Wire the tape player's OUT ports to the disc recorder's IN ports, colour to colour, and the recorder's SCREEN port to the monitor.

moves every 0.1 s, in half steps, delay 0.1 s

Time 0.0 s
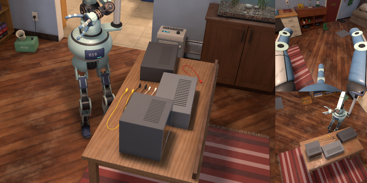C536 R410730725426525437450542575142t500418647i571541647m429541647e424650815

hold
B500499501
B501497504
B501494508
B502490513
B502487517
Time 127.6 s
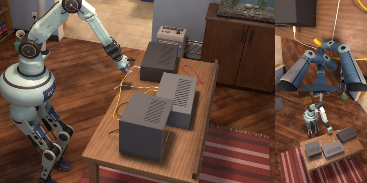C536 R491800720541586531442551437014t500528600i510503643m493502642e415675694

R501502560492522498500
R502498535495514497500
R505496522497510495500
R503500521499508496500
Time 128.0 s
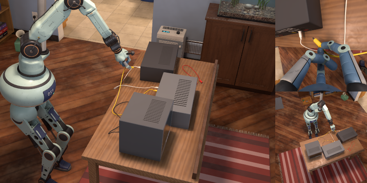C536 R491800733547587517432548445014t500528600i510503643m494502642e414675705

R503500523499506496500
R503500521499508496500
R501500521499508496500
R501500521498508498500
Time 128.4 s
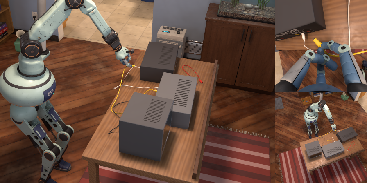C536 R492800738550586513430549448014t500528600i510503643m494502642e414676708

R502500535497514495500
R505500561496526491500
R505500577495532487500
R505502577496532483500
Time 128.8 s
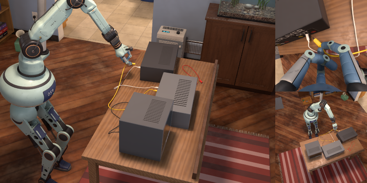C536 R493800746555584504426551456014t500528600i510503643m494502642e414678716

R504502573498532481500
R505502569500532482500
R506510565502530480500
R509520559502530480500
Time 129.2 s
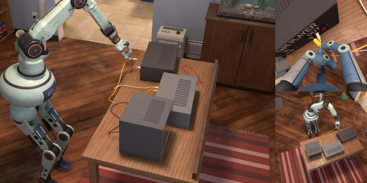C536 R495800761564576488424560474014t500528600i510503643m494502642e414686731

R512528548502530480500
R512536536502530480500
R513546523502528482500
R515554514502526484500
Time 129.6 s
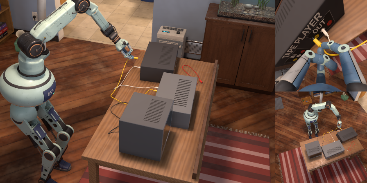C536 R497806772570566473430571492014t500528600i510503643m494502642e415699744

R515552505500518490500
R514546501499508496500
R509530498
hold
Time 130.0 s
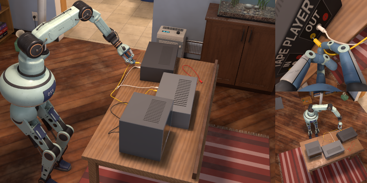C536 R501817773571561463435576501014t500528600i510503643m494502642e418715751

hold
R500500500
hold
R506500499501502504500
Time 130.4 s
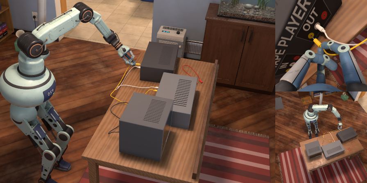C536 R501818773571560464436576501014t500528600i510503643m494502642e419716751

R517498498504502509500
R519498496504500509500
R513498497
R511498498
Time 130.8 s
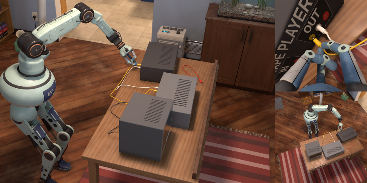C536 R504818772567565464432573503014t500528600i510503643m494502642e420716749

R515500499
R517498498
R517498496
R513498495
